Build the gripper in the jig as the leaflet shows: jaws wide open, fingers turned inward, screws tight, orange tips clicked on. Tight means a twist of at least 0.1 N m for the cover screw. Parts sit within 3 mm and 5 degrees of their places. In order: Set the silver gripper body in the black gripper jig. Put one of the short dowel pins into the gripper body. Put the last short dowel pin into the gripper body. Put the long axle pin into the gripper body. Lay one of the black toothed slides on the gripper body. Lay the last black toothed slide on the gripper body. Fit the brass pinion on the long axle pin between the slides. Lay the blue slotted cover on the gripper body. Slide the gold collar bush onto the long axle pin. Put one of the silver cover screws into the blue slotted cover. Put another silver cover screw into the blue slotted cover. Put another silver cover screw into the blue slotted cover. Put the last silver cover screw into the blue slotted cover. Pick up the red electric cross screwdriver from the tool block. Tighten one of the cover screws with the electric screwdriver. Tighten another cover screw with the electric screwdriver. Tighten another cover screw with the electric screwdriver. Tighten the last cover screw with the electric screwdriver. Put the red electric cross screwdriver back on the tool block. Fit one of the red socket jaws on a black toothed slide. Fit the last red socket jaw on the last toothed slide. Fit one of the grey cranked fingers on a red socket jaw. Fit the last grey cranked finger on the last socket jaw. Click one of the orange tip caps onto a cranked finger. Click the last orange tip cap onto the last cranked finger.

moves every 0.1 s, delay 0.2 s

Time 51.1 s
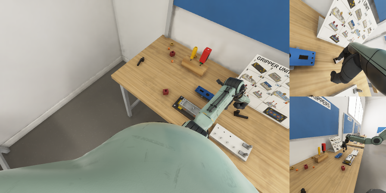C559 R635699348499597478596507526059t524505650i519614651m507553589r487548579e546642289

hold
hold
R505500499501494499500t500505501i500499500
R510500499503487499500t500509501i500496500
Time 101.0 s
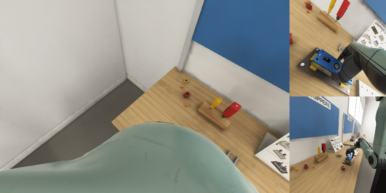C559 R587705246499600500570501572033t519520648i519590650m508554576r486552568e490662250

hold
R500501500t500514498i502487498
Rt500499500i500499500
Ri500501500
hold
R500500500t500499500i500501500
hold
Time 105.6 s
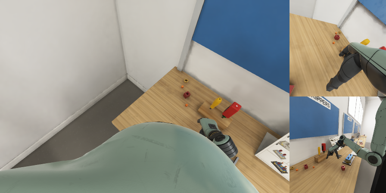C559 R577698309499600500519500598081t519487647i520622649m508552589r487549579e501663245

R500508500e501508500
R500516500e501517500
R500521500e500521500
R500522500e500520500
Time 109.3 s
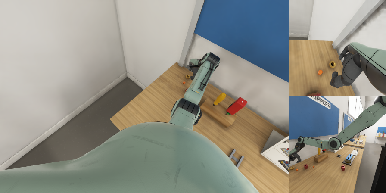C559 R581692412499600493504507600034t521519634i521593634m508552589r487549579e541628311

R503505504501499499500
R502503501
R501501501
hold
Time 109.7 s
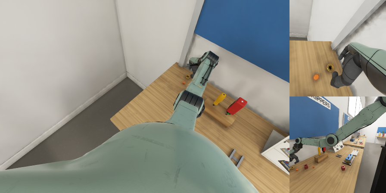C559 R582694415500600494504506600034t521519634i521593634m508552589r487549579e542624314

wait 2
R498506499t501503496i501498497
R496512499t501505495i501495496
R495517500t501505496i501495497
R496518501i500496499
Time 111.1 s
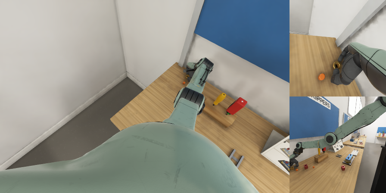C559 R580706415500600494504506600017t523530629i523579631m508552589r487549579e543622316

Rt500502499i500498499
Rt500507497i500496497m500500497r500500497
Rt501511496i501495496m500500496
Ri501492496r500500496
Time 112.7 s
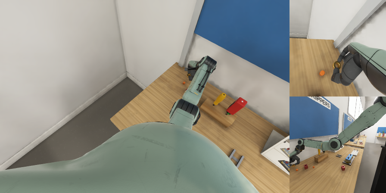C559 R579695408500600496507505600015t523532630i524577631m508554576r487551568e537636305

R496487464499504501500
R496488461499504501500
R496488456499505501500
R497489450499506500500
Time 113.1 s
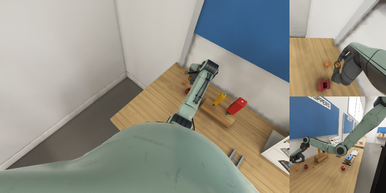C559 R577689393499600496513504599015t523532630i524577631m508554576r487551567e532646292

R497489444499506500500
R496489438499507501500
R497491436499508501500
R498493435498508501500
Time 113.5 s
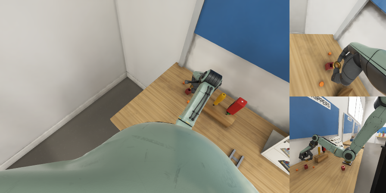C559 R575684370500600496522504598015t523532630i524577631m508554576r487551567e524656274

R499494435498508501500
R500494435498508501500
R502495434498508500500
R503497434498508500500
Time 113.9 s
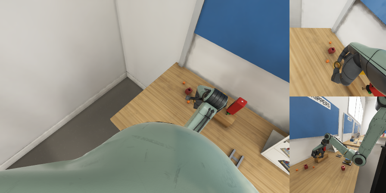C559 R574680341498600497534504594015t523532630i524577631m508554576r487551567e514661257

R503498434498508501500
R504499435499509501500
R506500439499509500500
R507500443498508500500
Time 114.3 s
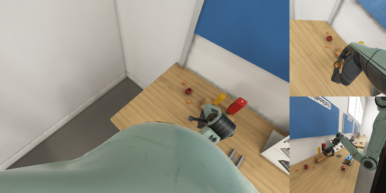C559 R576678309497600497547504588015t523532630i524577631m508554576r487551567e502663245

R507501446498508500500
R508503448498508500500
R509503450498507501500
R510504450498507501500
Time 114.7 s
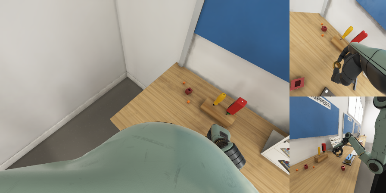C559 R578678287497600497557504582015t523532630i524577631m508554576r487551567e493662244

R511506449498508500500
R512508448498508500500
R513511448499508500500
R513514452499508500500
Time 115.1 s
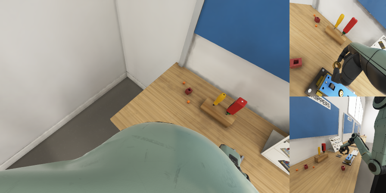C559 R582680265496600497566505575015t523532630i524577631m508554576r487551567e493662246

R511516465498506500500
R508515479498504500500
R504513491
R501509497
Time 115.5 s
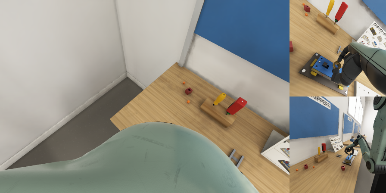C559 R587686248496600497573505568015t523532630i524577631m508554576r487551567e495662248

R500505499
hold
hold
hold
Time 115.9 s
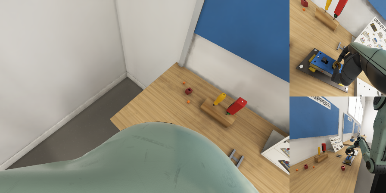C559 R587690246496600496574505568015t523532630i524577631m508554576r487551567e495662248

hold
R500499500501500501500
R501500500502500502500
R501502500
R500503500
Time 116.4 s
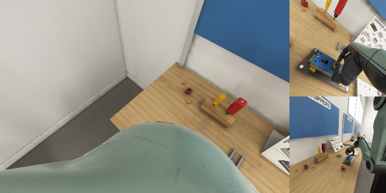C559 R588690246495600498573505568015t523532630i524577631m508554576r487551567e496662247

R499504500
R500505500
R500505500
R500505500
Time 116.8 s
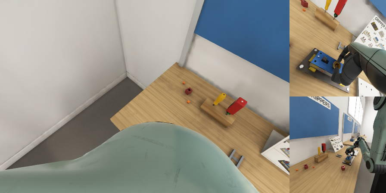C559 R588692246494600498573505568015t523532630i524577631m508554576r487551567e495662248

R500504500
R500502500
hold
hold
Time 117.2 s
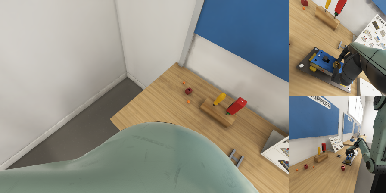C559 R588693246494600498573505568015t523532630i524577631m508554576r487551567e495662248

Rt500505498i500495498
Rt499500500i500499500
Rt500499500i500501500
hold
R500501500t500498500i500502500
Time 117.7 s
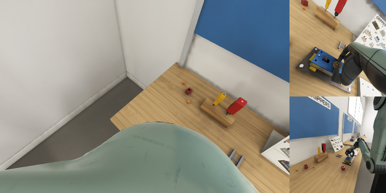C559 R588693246494600498573505568015t522531630i524577631m508554576r487551567e495662248

Ri500502500m500500501r500500501
R500500500t500496499i499506499m500499506r500498506
Rt500495499i499507499m500498509r500497508
Rt500497499m500498509r500498508
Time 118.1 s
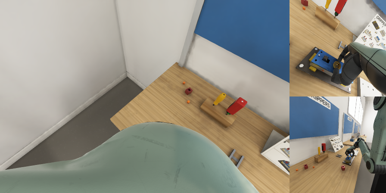C559 R588694246494600498573505568018t522529630i524580631m508554576r487551568e495662248

Rm500500507r500500506
R500498500m500501505r500500504
R500495500t500501500
R500492500
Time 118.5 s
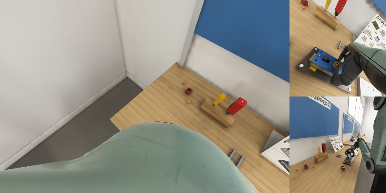C559 R588693246494600498573505568024t522526629i523586630m508552587r487548578e495662248

R500492500r500500501
R501490502
R503487505500499500500
R508488512500497500500
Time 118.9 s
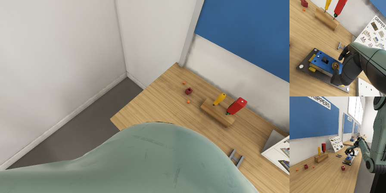C559 R588690246494600498574505568024t522526629i523586630m508553589r487548580e496662247

R515493522500495501500
R518498525500494500500
R515500520501495500500
R509500512501497500500
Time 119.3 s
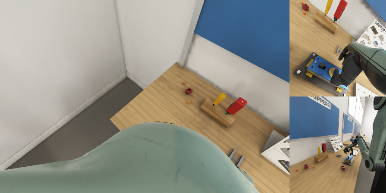C559 R593686253494600497570506572024t522526629i523586630m508553589r487548580e503663245

R503499505
hold
hold
hold
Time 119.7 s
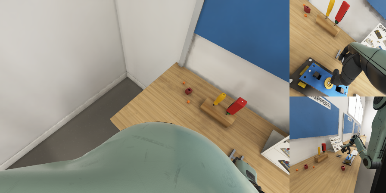C559 R596686257494600497567506574024t522526629i523586630m508553589r487548580e505663245

R500499500
R500493500e500493500
R500485500e500484500
R500478500e501479500
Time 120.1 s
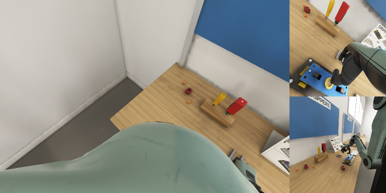C559 R596686257494600498567506574024t522526629i523586630m508553589r487548580e505662245

R500474500e502479500
R500475500e502479500
R500478500e501479500
R500480500e500479500
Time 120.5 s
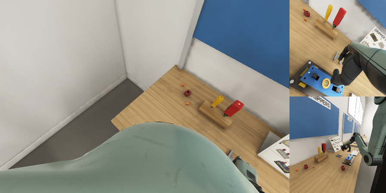C559 R596684257494600498567505574024t522526629i523586630m508553589r487548580e506661245

R500480500e500479500
R500480500e500479500
R500480500e499479500
R500484500e498479500
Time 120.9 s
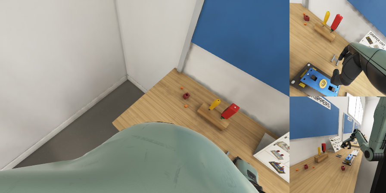C559 R596684257494600498567506574024t522526629i523586630m508553589r487548580e506661245

R500491500e497485500
hold
hold
hold
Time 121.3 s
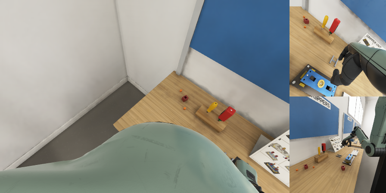C559 R596686257494600498567506574024t522526629i523586630m508553589r487548580e505663245

hold
hold
B497500498
B489500493
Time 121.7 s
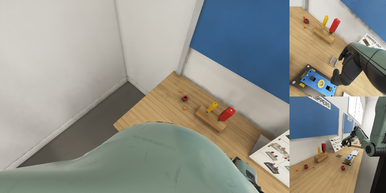C559 R596686257494600498567506574024t522526629i523586630m508553589r487548580e505663245

B478500486
B467501479
B458501472
B451501469
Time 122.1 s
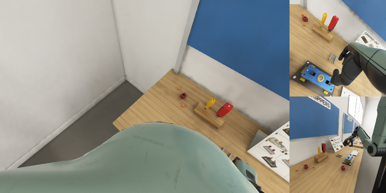C560 R596686257494600497567506574024t522526629i523586630m508553589r487548580e505662243

B447502466
B445502463
B445502465
B448502467
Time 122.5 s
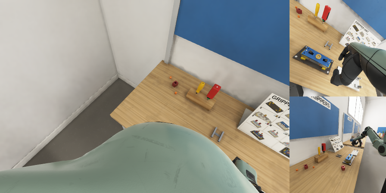C559 R596686257494600498567506574024t522526629i523586630m508553589r487548580e505663245

B454501471
B462501477
B473501482
B484500489
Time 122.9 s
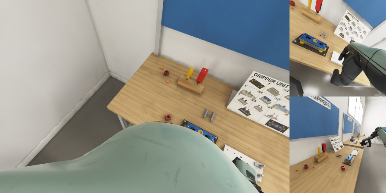C559 R596686258494600498567505574024t522526629i523586630m508553589r487548580e505663246

hold
hold
hold
hold
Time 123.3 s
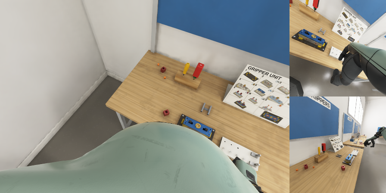C559 R596686257494600498567506574024t522526629i523586630m508553589r487548580e505662245

hold
hold
hold
hold
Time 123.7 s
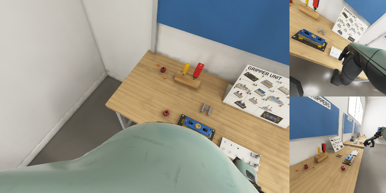C559 R596686258494600498567506574024t522526629i523586630m508553589r487548580e505663245

R507505511499501499500t500503500i500498500
R515511521497502497500t500502500i500499500
R523518531495502495500t500503499i500497499m500500499r500500499
R529523539494503494500t500500499i500499500m500500501r500501500
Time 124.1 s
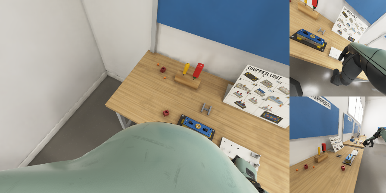C559 R599688262496600495568506573022t522528629i523585630m508553589r487548580e506662245

R532528544494504494500t500503500i500497500r500501500
R532531544494503493500t500502500i500498500m500500499r500500499
R528532540495503493500t500500501i500499500m500500499r500499500
R524531534496503494500t500499500m500499500
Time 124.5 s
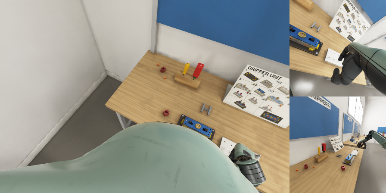C559 R613700279503599485572508569018t522530629i523582630m508553590r487549579e511662247

R517527524497501495500t500502499i500497499m500500499r500500499
R510522515t500501500i500499501m500500501r500500501
R505516507500501498500t500502500i500498500m500501500r500501500
R502511503500501498500t500500501i500501501m500500501r500500501
